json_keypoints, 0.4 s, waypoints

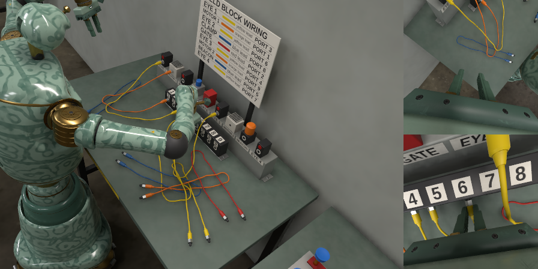R 561 -233 900, 21 0 -98, 1 -100 0, 13. L 411 311 1115, 16 -30 -94, -89 -45 -1, 32. Base. Camera -124 -1019 1937, 49 51 -71, 79 -60 12
{"right": {"points": [536.0, -232.9, 1017.3, 561.2, -216.6, 900.0, 561.4, -249.4, 900.0]}, "left": {"points": [391.8, 347.4, 1227.9, 388.2, 299.4, 1115.0, 434.2, 322.8, 1115.4]}, "base": [0.0, 0.0, 0.000]}

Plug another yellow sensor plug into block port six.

{"right": {"points": [540.0, -232.8, 1017.5, 566.5, -223.0, 900.5, 566.6, -243.0, 900.5]}, "left": {"points": [392.4, 347.4, 1227.8, 388.7, 299.4, 1114.9, 434.7, 322.8, 1115.2]}, "base": [-0.1, 0.0, 0.000]}
